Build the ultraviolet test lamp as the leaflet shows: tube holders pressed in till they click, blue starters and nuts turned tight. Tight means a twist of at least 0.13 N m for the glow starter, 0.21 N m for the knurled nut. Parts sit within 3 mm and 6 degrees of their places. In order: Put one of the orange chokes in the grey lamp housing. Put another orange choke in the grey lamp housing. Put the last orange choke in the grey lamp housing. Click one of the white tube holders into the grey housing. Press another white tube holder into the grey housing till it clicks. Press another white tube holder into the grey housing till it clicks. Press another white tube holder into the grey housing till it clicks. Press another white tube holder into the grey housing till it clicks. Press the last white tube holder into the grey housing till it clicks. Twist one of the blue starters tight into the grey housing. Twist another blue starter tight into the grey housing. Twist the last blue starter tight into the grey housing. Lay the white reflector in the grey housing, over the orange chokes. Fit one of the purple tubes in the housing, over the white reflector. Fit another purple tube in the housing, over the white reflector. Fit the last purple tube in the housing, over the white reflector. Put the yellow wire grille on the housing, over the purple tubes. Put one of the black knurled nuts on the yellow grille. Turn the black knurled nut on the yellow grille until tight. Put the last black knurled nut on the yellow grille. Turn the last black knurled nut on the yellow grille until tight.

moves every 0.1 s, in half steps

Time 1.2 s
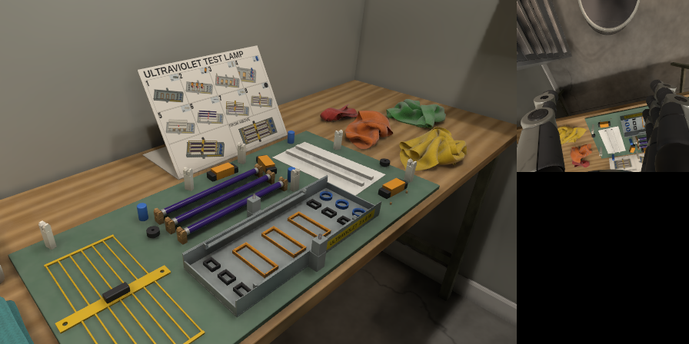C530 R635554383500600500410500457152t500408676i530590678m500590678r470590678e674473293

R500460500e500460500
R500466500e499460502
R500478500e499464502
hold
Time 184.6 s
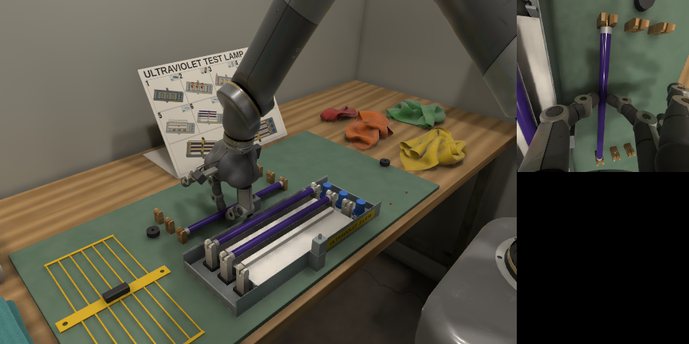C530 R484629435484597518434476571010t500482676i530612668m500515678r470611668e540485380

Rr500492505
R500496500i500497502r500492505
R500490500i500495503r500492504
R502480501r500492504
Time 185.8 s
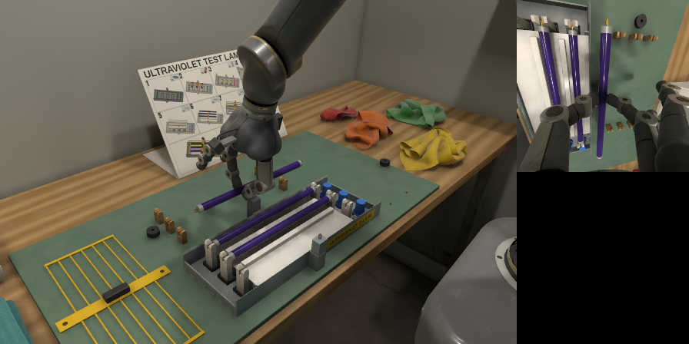C530 R496607423483597518434475571010t500482676i530598675m500515678r470595676e557469364

R584500409i500498501
R580506412
R567514426
R546526449
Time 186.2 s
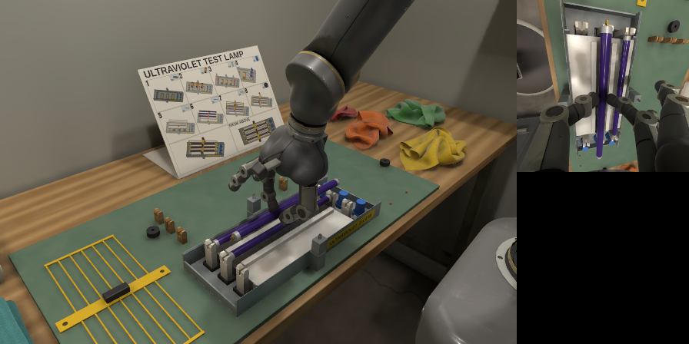C530 R512608405483597518434475571010t500482676i530597676m500515678r470595676e569463352

R527530472
R511526487
R504516495498500499500
hold
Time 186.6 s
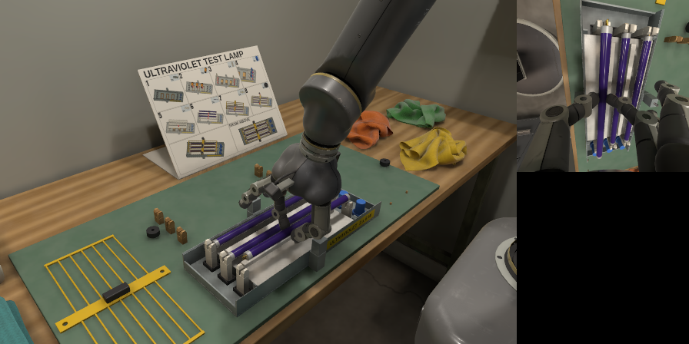C530 R517614400484597518434476571010t500482676i530597676m500515678r470595676e568463353

hold
R499500502
hold
R500500500
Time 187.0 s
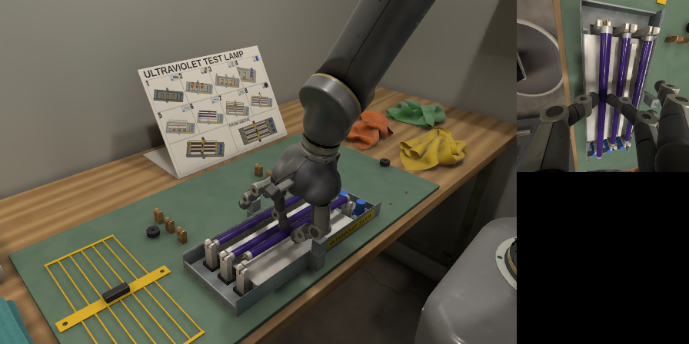C530 R517614400484597517434476571010t500482676i530597676m500515678r470595676e568463353

hold
hold
hold
R498504499501500498500
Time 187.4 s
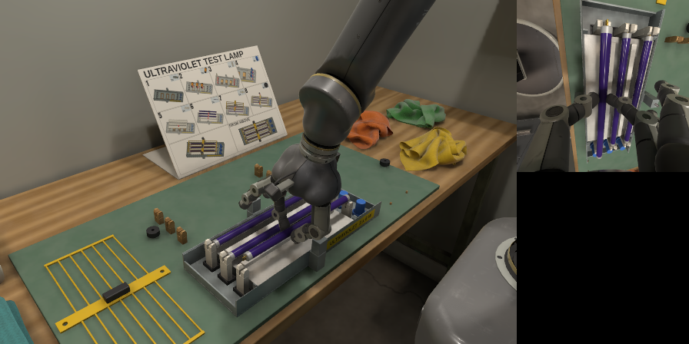C530 R517614400484597517434476571010t500482676i530597676m500515678r470595676e568463353

R498508499
R496514499503500499500
R498520499503500497500
R500522500
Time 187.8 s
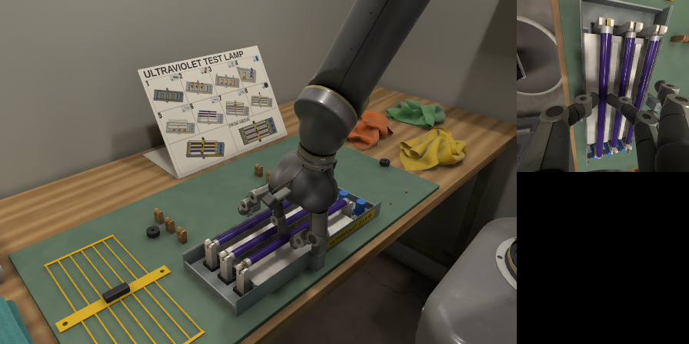C530 R516618400486597519434476571010t500482676i530597676m500515678r470595676e563464354

R500520500
R502516501
R502510501t500506498m500489496
Rt500502500m500496499
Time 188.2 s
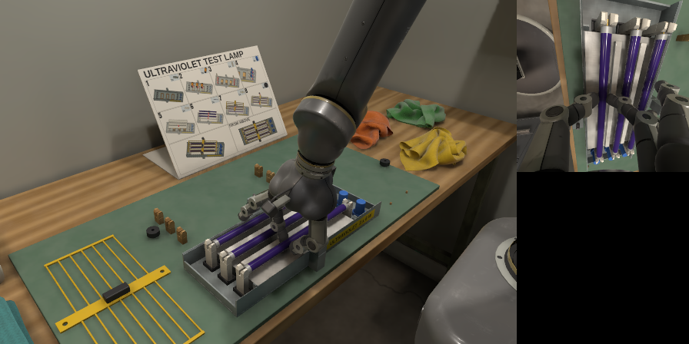C530 R517621400486597519434476571010t500482676i530597676m500515678r470595676e560466356

Rt500499500m500501500
R500500500t500498500m500502500
Rt500497499m500503499
Rt500496500m500504500
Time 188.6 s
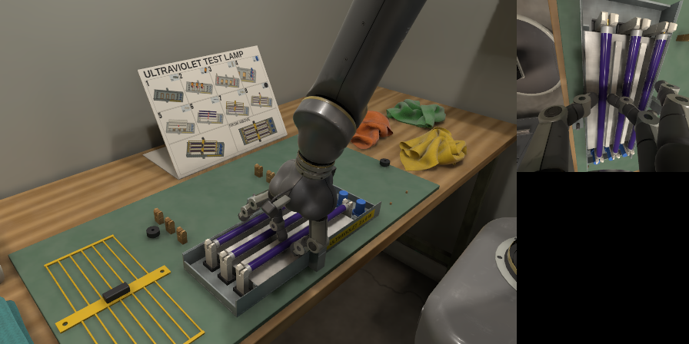C530 R517621400486597519434476571014t500480676i530597676m500517678r470595676e560466356

Rt500496500i500514492m500505500r500514492
Rt500498500i500517490m500503500r500517491
Rt500499500i500516490r500519488
Ri500514490r500516489
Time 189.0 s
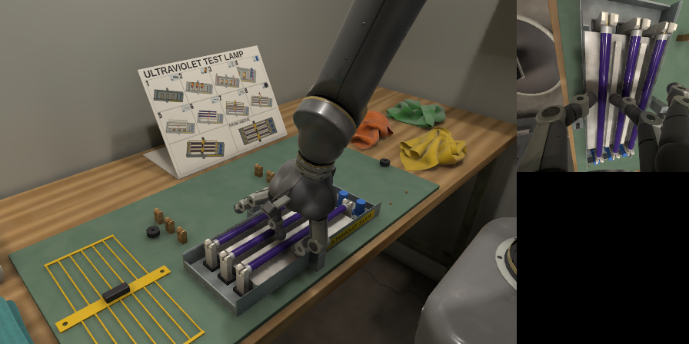C530 R517621400486597519434476571022t500477676i530613666m500521678r470613666e560466356

Ri500512491r500512490
Ri500509493r500508493
hold
R500498500i500502498r500503498
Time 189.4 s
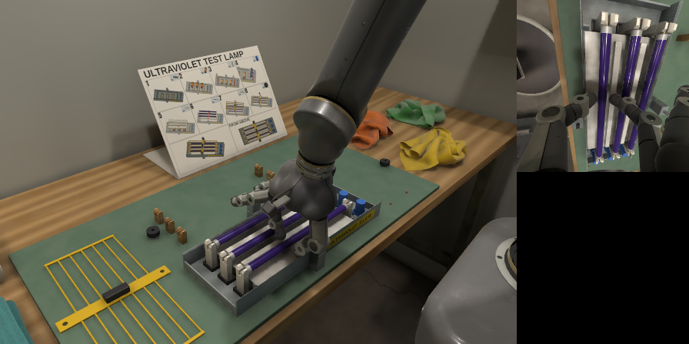C530 R517621400486597519434476571022t500477676i530623658m500521678r470623658e560466356

R500490500
R500480500
R492466497500496500500
R479454494498488499500t500496500m500504500
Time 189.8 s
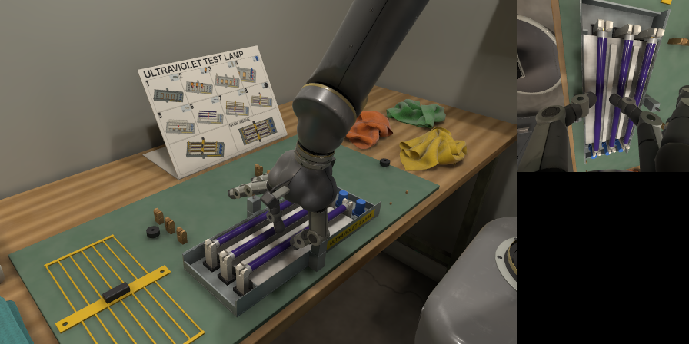C530 R515615399485597519432476569022t500477676i530624657m500522678r470625657e564464353

R457458489497474497500t500487500m500512500
R432470482495460496500t500484500m500515500
R406486477494446494500
R393496472494438492500
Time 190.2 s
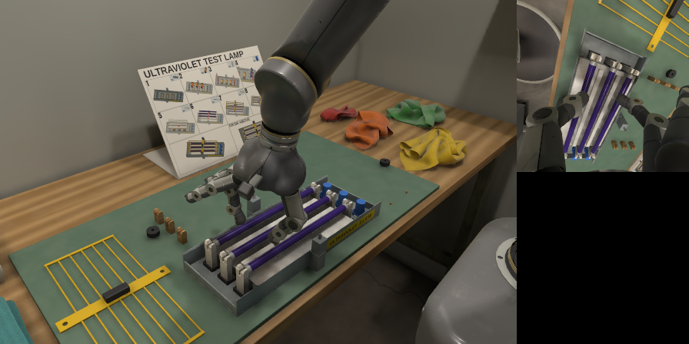C530 R498609395484598510411482542051t500462676i530625657m500536678r470625657e564464355

R387500470494434492500
R386500470494434492500
R386500470496434492500
R386502468499434491500
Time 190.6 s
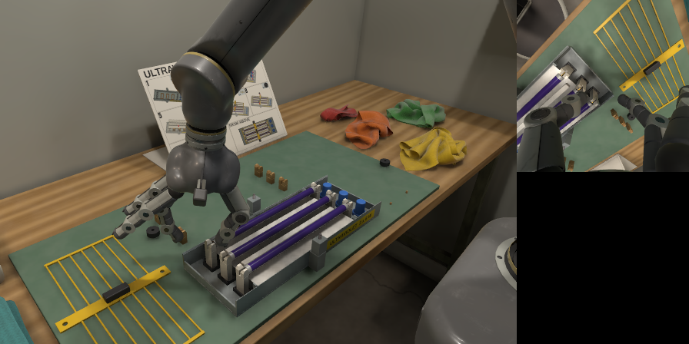C530 R473609388490599500401490493054t500460676i530625657m500537678r470625657e550472363

R386502468501434492500
R388500468501436492500
R394504470503440492500
R405512474504446495500
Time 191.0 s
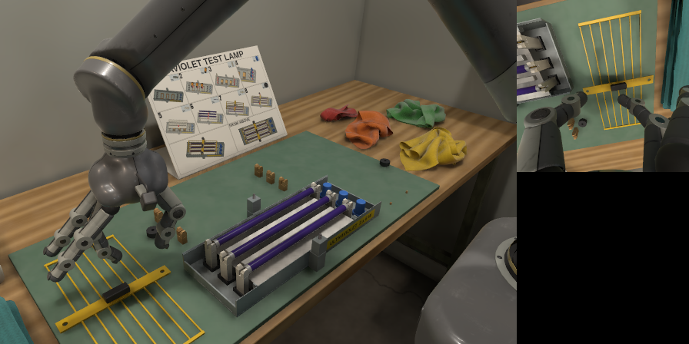C530 R449610381498600498415497447054t500460676i530625657m500537678r470625657e533484368

R429526479503460497500
R454538486503474499500
R477546494500486500500
R492546497
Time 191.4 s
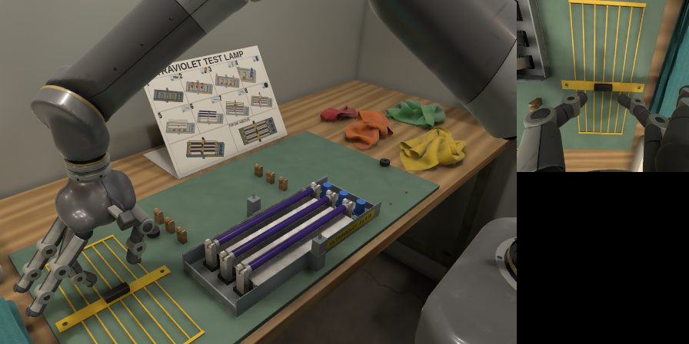C530 R440619378500600499426499433054t500460676i530625657m500537678r470625657e522494370

R500536500
R502522501501500503500
hold
R502502501
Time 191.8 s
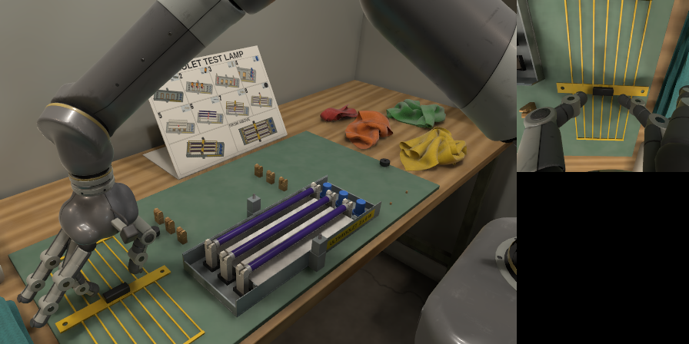C530 R440623378499600499426499433054t500460676i530625657m500537678r470625657e521497370

hold
hold
hold
R500506500
R498516499
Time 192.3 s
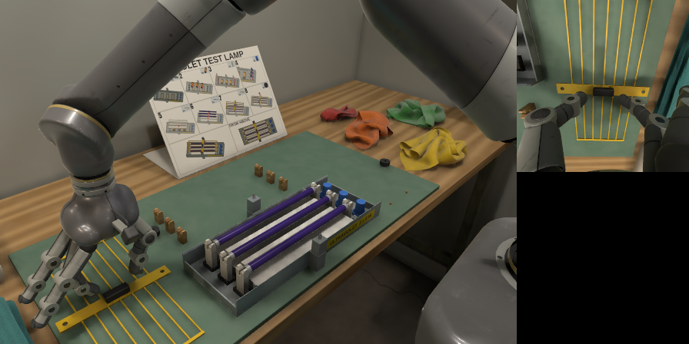C530 R440624378499600499426499433054t500460676i530625657m500537678r470625657e521497370

R498528499
R500532500
R502526501
R500516500
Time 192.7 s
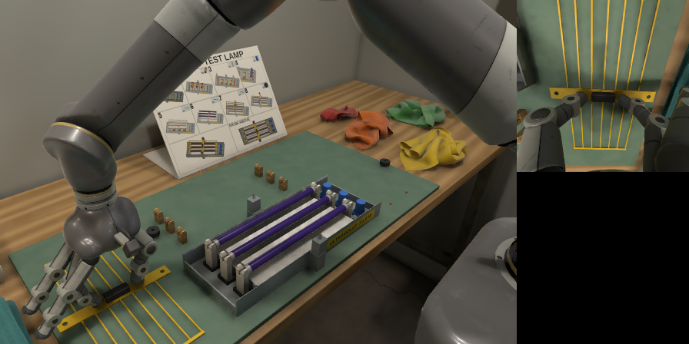C530 R440630378499600499426499433054t500460676i530625657m500537678r470625657e518500371

hold
Rt500504500m500495500
Rt500505500
Rm500495500
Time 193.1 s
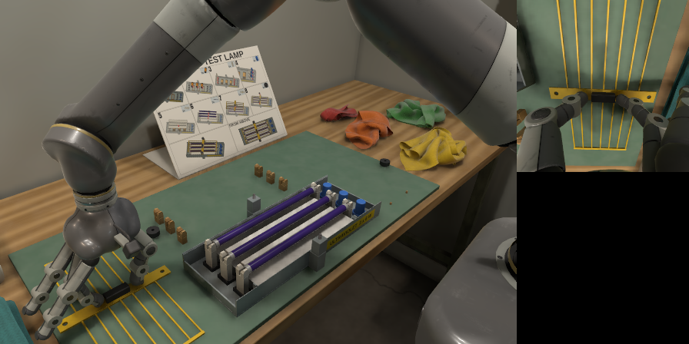C530 R440630378499600500426499433048t500462676i530625657m500533678r470625657e518500371

Rt500505500m500495500
Rt500505500m500499500
Rt500505500
R502504501t500505500
Rt500505500
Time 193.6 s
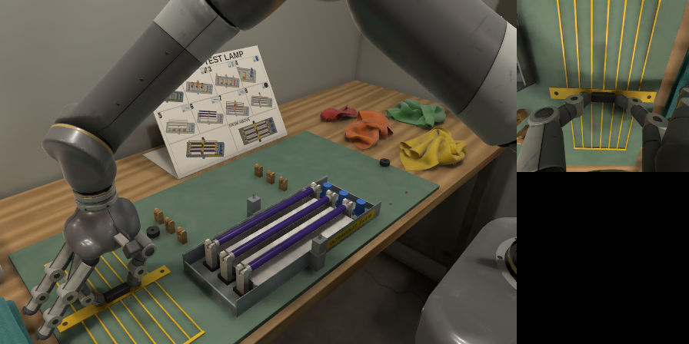C530 R440630378499600500426499433042t500467676i530625657m500533678r470625657e518500371

Rt500505500
Rt500505500
Rt500506498i500499501m500490497r500499501
Rt500517495i500494505m500472491r500496503
Rt500527489i500493506m500457481r500493506
Rt500529488i500492506m500455479r500493506
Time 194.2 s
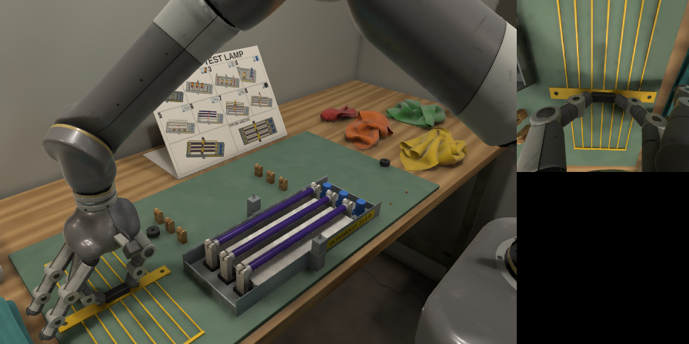C530 R440630378499600500426500433037t500470675i530619662m500530678r470620661e518500371

Rt500530488i500492506m500455479r500492506
Ri500492506r500492506
Ri500492505r500492506
Ri500492505r500492505
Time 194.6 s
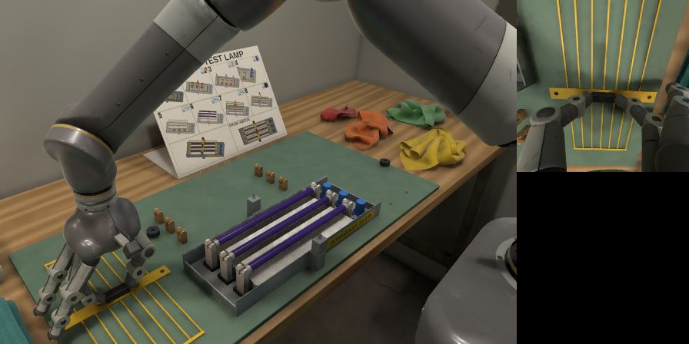C530 R440630378499600500426499433037t500470675i530609669m500530678r470611668e518500371

Ri500492505
Ri500492505r500497502
R501500498i500492504r500495503
R501496498
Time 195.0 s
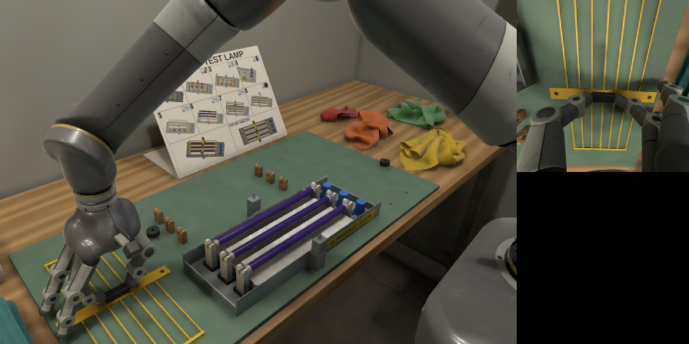C530 R440630378499600500426499433037t500470675i530599674m500530678r470604673e518500371

R500488500i500496502r500498501
R500472500i500496502r500499500
R500450500
R500428500r500498501
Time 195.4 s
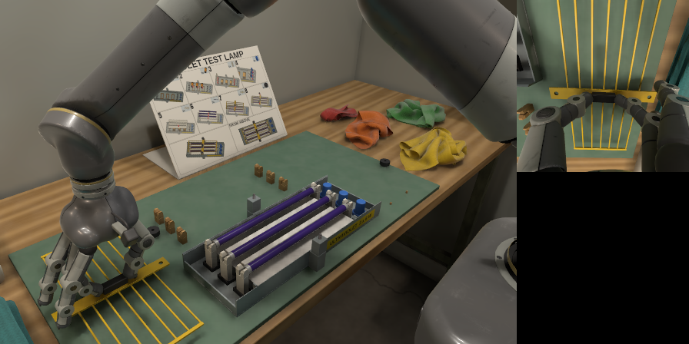C530 R440625378499600499426499433037t500470675i530595676m500530678r470601673e520497370

R504416501500502500500i500499500r500496502
R509416505500506500500
R527430514500516500500
R551448525498530499500
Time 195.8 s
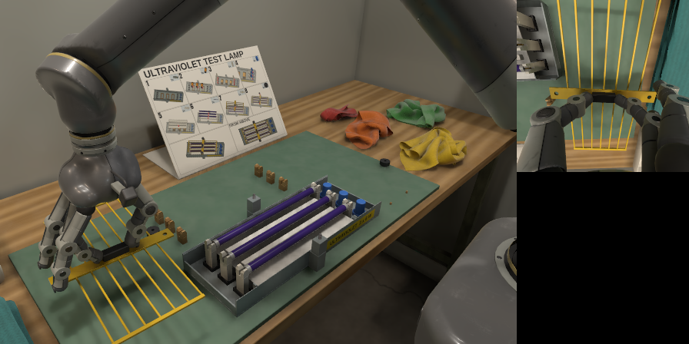C530 R444607380498600500420499440037t500470675i530594676m500530678r470598675e528488368

R578470537499544497500r500498501
R596486547501556498500
R605494550500564500500
R611496552498566499500
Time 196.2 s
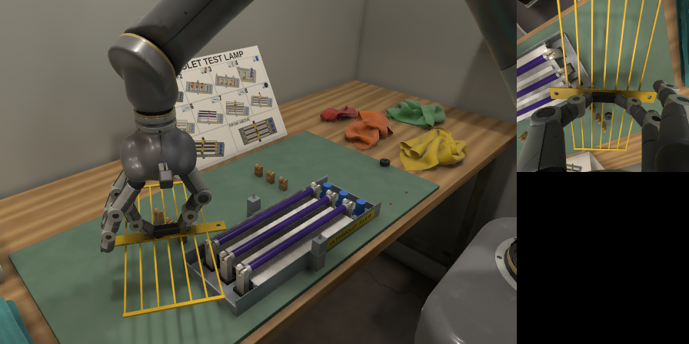C530 R466604391498600500402498481037t500470675i530594676m500530678r470597676e541478366

R613498553499566497500
R611498552501564498500
R609498552501564498500
R609498552501564498500
